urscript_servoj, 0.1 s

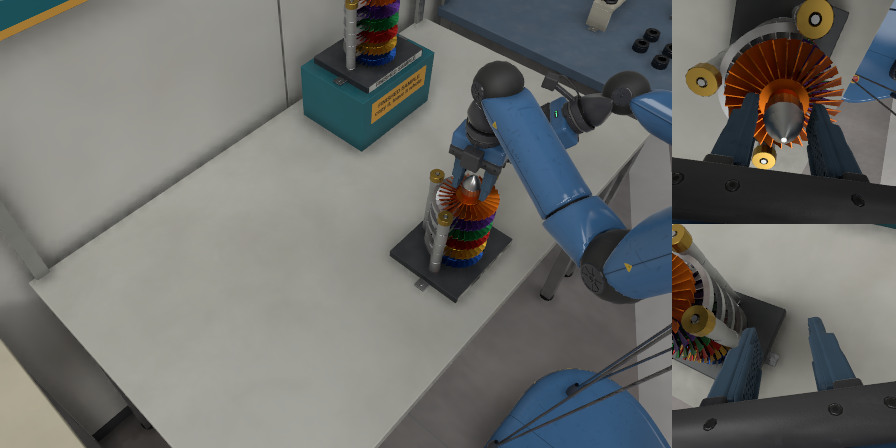R joints -2 -11 108 24 -58 145, 501 -123 187, 60 37 -71, 52 -85 0, 43. L joints -24 16 92 0 -108 121, 492 36 211, 0 0 -100, -99 -12 0, 44. Torso joints 845. Base. Camera 179 725 1004, 43 -45 -78, -73 -68 -1
servoj([-0.0351, -0.1912, 1.8770, 0.4225, -1.0135, 2.5330]) # right
rq_move(139) # right
servoj([-0.4115, 0.2812, 1.6053, -0.0008, -1.8869, 2.1052]) # left
rq_move(135) # left
set_torso([0.845])
set_base([0.000, 0.000, 0.0000])

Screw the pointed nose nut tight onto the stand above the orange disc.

servoj([-0.4111, 0.2816, 1.6036, -0.0003, -1.8861, 2.5499]) # left
rq_move(244) # left
